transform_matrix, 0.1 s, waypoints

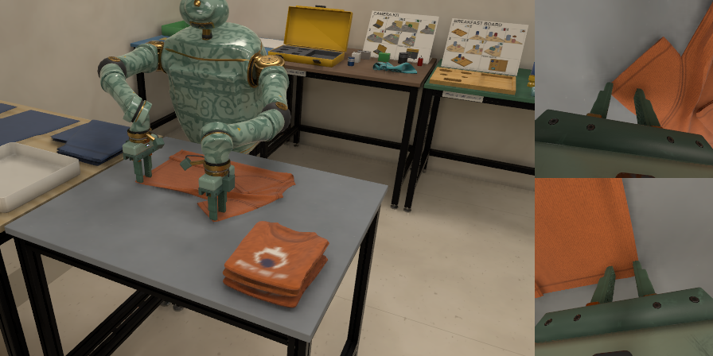R 598 40 16, 0 0 -100, 100 0 0, 30. L 681 348 18, 0 0 -100, -100 0 0, 36. Base. Camera 1633 915 686, -81 -36 -45, -42 91 3
right matrix: 0.005 1.000 -0.002 0.598 1.000 -0.005 0.001 0.040 0.001 -0.002 -1.000 0.016; gripper: 0.030
left matrix: 0.000 -1.000 0.000 0.681 -1.000 0.000 -0.002 0.348 0.002 0.000 -1.000 0.018; gripper: 0.036
base: 0.000 0.000 0.000

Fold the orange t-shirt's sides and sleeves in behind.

right matrix: -0.004 1.000 -0.010 0.599 1.000 0.004 0.002 0.040 0.002 -0.010 -1.000 0.011
left matrix: 0.013 -1.000 -0.005 0.680 -1.000 -0.013 -0.003 0.349 0.003 0.005 -1.000 0.013
base: 0.000 0.000 -0.001
